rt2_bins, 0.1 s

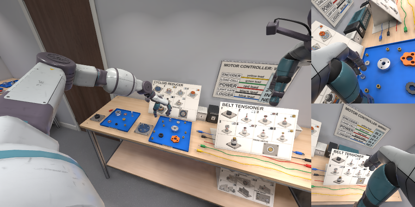R 693 0 483, 0 0 -100, 100 0 0, 119, tips 21 -13 152, 30 130 154, 6 130 155. L 735 506 121, 3 -2 -100, -82 56 -3, 67, tips 22 -10 154, 34 -97 155, 9 -97 155. Camera 153 59 666, 64 56 -53, 66 -75 0

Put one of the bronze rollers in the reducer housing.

0 128 128 128 128 128 128 0 128 128 128 128 128 128 128 128 128 128 127 116 128 128 128 151 128 126 128 128 131 128 128 131 128
